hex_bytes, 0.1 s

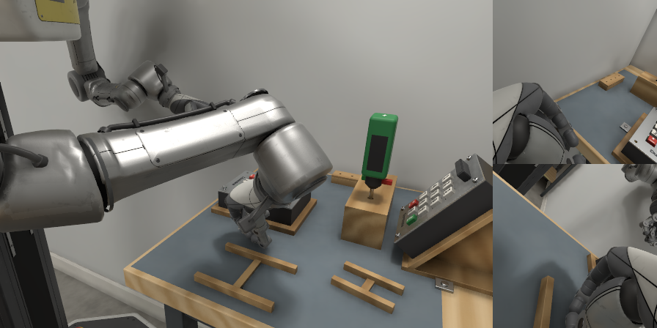R 17 343 507, 18 96 23, -63 -7 77, 0, tips 19 43 121, 19 58 123, 7 47 73, -11 44 65. L -95 250 815, 32 69 -65, -85 -9 -51, 3, tips 17 -36 122, 18 -65 124, 7 -47 81, -11 -44 71. Base. Camera 1230, 0 36 93, 100 -1 0

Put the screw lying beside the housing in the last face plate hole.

8047FC80A7FD7FE81DFFF800800800800800800800800800800800800800800800800800800F72800800800800800800800800800800800800800800800
